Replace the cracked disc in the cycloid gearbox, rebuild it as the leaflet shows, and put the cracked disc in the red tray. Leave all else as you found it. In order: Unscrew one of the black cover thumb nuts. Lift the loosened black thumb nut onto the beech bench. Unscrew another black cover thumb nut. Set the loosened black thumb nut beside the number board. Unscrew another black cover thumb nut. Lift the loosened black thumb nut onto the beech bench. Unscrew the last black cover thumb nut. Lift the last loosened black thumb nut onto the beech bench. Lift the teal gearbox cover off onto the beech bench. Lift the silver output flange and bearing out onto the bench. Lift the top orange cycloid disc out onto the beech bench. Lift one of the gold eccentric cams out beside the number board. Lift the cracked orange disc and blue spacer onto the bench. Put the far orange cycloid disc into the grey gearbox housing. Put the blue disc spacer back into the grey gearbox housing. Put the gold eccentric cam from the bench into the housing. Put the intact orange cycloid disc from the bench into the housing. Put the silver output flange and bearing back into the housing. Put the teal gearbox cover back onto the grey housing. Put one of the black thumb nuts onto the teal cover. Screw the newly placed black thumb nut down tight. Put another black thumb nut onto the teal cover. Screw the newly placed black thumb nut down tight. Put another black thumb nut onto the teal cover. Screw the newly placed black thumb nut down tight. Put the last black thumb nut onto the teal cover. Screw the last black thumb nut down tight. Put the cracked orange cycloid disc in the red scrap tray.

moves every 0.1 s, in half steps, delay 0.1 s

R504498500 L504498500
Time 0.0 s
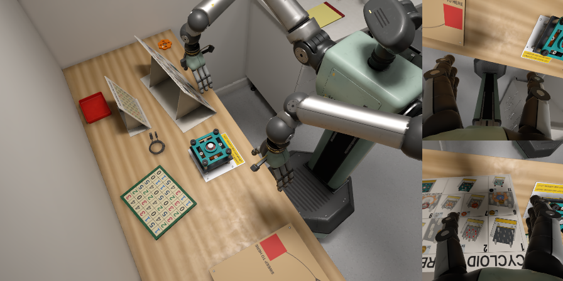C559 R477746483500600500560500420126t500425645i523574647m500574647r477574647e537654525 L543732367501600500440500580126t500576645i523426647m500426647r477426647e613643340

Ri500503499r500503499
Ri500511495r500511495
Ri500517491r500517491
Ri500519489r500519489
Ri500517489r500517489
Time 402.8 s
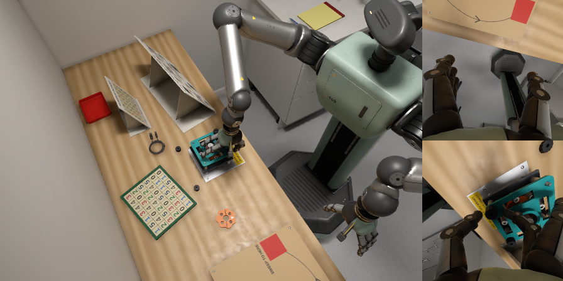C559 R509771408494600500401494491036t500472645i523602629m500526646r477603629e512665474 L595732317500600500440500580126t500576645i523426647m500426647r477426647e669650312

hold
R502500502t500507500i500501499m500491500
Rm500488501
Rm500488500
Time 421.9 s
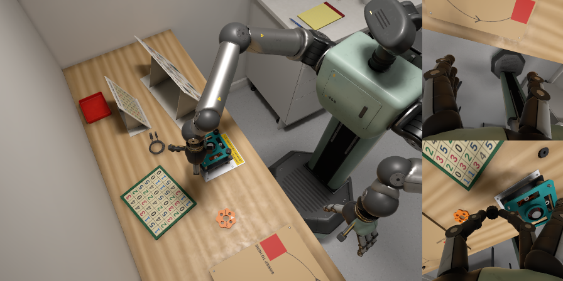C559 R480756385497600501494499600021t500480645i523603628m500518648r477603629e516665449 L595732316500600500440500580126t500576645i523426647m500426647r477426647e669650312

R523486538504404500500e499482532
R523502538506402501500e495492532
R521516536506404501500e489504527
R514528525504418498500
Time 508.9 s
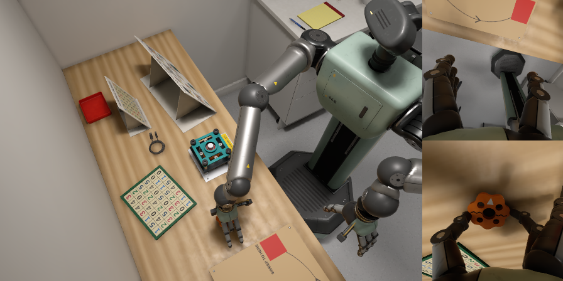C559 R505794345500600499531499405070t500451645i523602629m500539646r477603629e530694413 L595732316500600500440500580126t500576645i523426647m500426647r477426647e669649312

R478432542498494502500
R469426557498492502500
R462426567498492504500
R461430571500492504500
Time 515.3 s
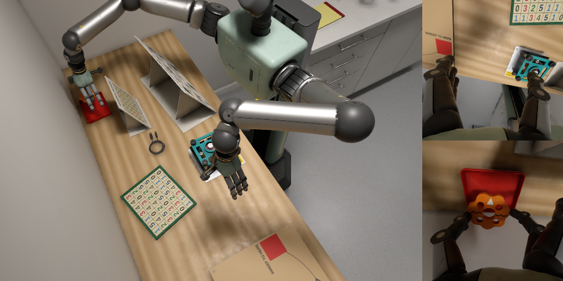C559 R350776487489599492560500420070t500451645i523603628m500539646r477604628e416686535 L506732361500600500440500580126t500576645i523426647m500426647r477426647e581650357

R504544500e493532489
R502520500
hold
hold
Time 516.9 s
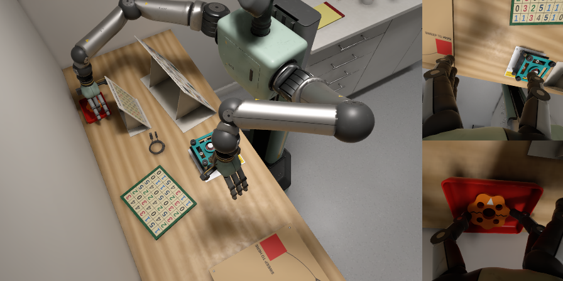C559 R351793486489599492561500421070t500451645i523603628m500539646r477604628e415695535 L506732361500600500440500580126t500576645i523426647m500426647r477426647e580650357

R502502500
R502498500
hold
Rt500506500m500490499
Rt500502500m500497500
Rt500499500m500501500
hold
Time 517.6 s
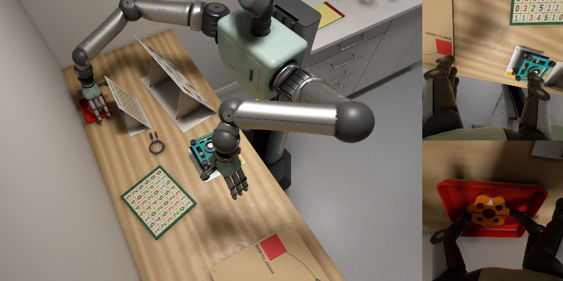C559 R350795487488599492561500421071t500450645i523603628m500539646r477604628e415696534 L506732361500600500440500580126t500576645i523426647m500426647r477426647e580650357

Rt500499500m500501500
Rt500499500m500501500
Rt500497500m500503500
Rt500494500m500509500
Rt500496500i500500501m500511500r500499501
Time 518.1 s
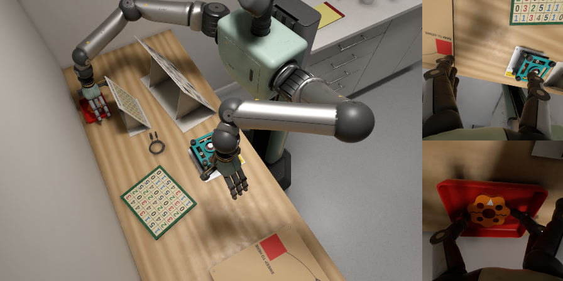C559 R350795487488599492561500421075t500449645i523603628m500541646r477604628e415696534 L506732361500600500440500580126t500576645i523426647m500426647r477426647e580650357

Rt500499500
Rt500501500i500499501
Rt500503500m500500501
Rt500503500m500498500
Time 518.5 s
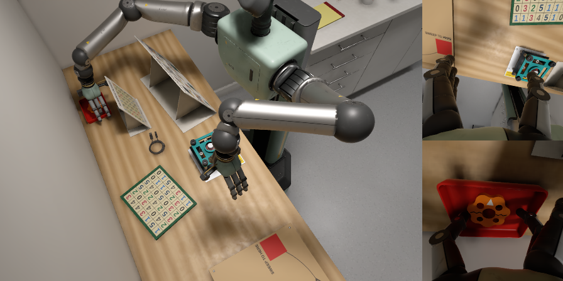C559 R351795487488599492561500421086t500448645i523602629m500551647r477603629e415696534 L506732361500600500440500580126t500576645i523426647m500426647r477426647e580650357

hold
R502494500
R502478500
R502458500
R504438500
R504424500500500498500
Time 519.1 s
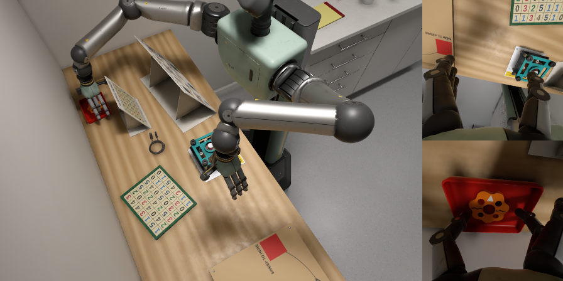C559 R350791487488599492561500420084t500448645i523602629m500549646r477603629e415694535 L506732361500600500440500580126t500576645i523426647m500426647r477426647e580650357

R502410500
R502398500
R502392498e507448487
R502394498
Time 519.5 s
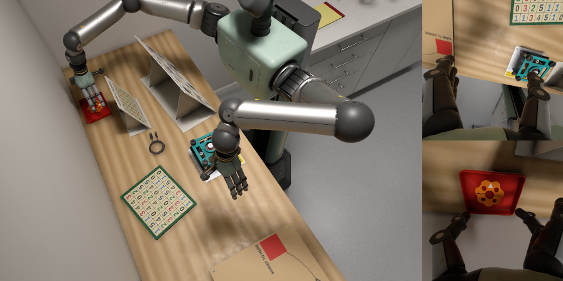C559 R350773487489599491561500420083t500448645i523602629m500549646r477603629e417687537 L506732361500600500440500580126t500576645i523426647m500426647r477426647e580650357

R502394500
R502394500e511448473
R502396498e516438465
R502402500e518436460
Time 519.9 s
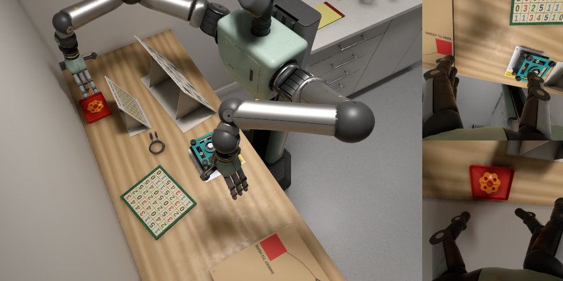C559 R350750486489599491561500420083t500448645i523602629m500549646r477603629e419675534 L506732361500600500440500580126t500576645i523426647m500426647r477426647e580650357

R504422500e516454465
R504442500
R502472500
hold
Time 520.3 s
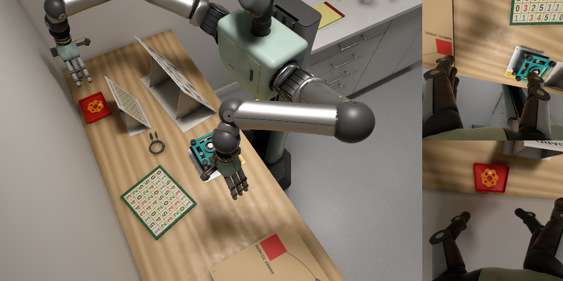C559 R350733486489599491560500420083t500448645i523602629m500549646r477603629e423665529 L506732361500600500440500580126t500576645i523426647m500426647r477426647e580650357

hold
hold
R504498502
hold
R504498502
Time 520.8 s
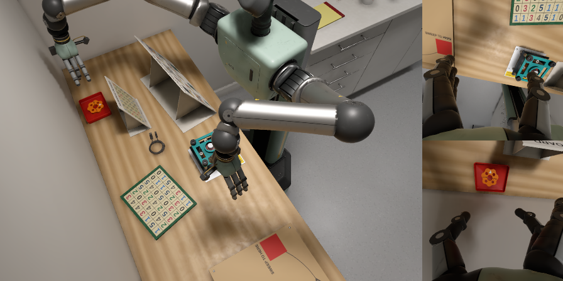C559 R350732486489599492560500420083t500448645i523602629m500549646r477603629e423664528 L506732361500600500440500580126t500576645i523426647m500426647r477426647e580650357

R504500502
hold
hold
hold
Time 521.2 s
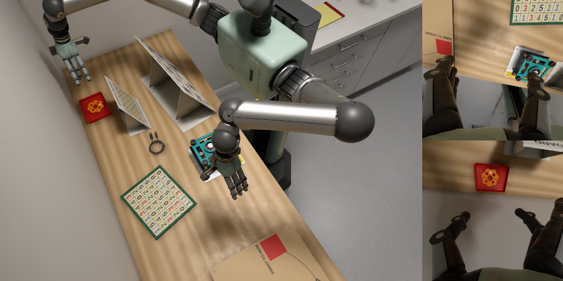C559 R350732486489599492560500420083t500448645i523602629m500549646r477603629e423664528 L506732361500600500440500580126t500576645i523426647m500426647r477426647e580650357

hold
hold
hold
hold
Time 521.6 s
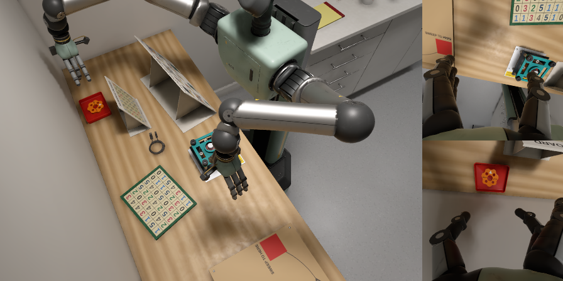C559 R350732486489599492560500420083t500448645i523602629m500549646r477603629e423664528 L506732361500600500440500580126t500576645i523426647m500426647r477426647e580650357

hold
hold
hold
hold
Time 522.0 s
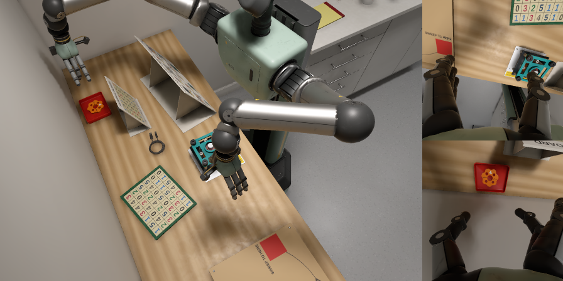C559 R350732486489599492560500420083t500448645i523602629m500549646r477603629e423664528 L506732361500600500440500580126t500576645i523426647m500426647r477426647e580650357

done
